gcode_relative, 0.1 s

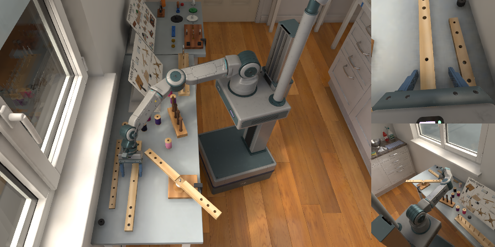R 759 277 777, 15 52 -84, 96 -29 0, 77. Base. Camera 701 989 2065, -18 -58 -79, -96 29 0

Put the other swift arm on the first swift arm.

G91 G1 X-0.1 Y0.2 Z0.4 A0.0 B0.0 C0.0 S37.4
